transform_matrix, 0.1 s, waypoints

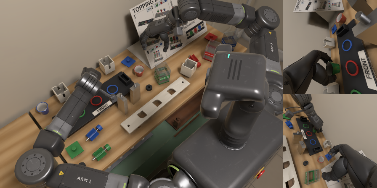R 488 -159 212, -1 0 -100, 80 60 0, 66, tips 15 6 125, 24 87 126, 6 88 125, -10 40 66, -21 39 59. L 595 119 83, 43 26 -87, -53 85 0, 40, tips 15 -18 124, 24 -73 125, 6 -72 125, -10 -41 57, -21 -39 52. Base. Camera -15 331 905, 43 -36 -83, -65 -76 -1
right matrix: -0.600 0.800 -0.007 0.488 0.800 0.600 0.003 -0.159 0.006 -0.004 -1.000 0.212; gripper: 0.066; thumb: 0.015 0.006 0.125; index: 0.024 0.087 0.126; middle: 0.006 0.088 0.125; ring: -0.010 0.040 0.066; little: -0.021 0.039 0.059
left matrix: -0.734 -0.529 0.426 0.595 -0.459 0.848 0.264 0.119 -0.501 -0.001 -0.865 0.083; gripper: 0.040; thumb: 0.015 -0.018 0.124; index: 0.024 -0.073 0.125; middle: 0.006 -0.072 0.125; ring: -0.010 -0.041 0.057; little: -0.021 -0.039 0.052
base: 0.000 0.000 0.000

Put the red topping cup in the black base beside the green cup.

right matrix: -0.627 0.779 -0.003 0.509 0.779 0.627 0.004 -0.150 0.005 0.000 -1.000 0.185; gripper: 0.050; thumb: 0.015 0.014 0.125; index: 0.024 0.083 0.126; middle: 0.006 0.084 0.125; ring: -0.010 0.040 0.065; little: -0.021 0.039 0.060
left matrix: -0.735 -0.531 0.421 0.567 -0.461 0.847 0.263 0.140 -0.497 -0.001 -0.868 0.083; gripper: 0.025; thumb: 0.015 -0.029 0.123; index: 0.023 -0.067 0.124; middle: 0.006 -0.068 0.124; ring: -0.010 -0.041 0.058; little: -0.021 -0.040 0.052
base: 0.000 0.001 0.001
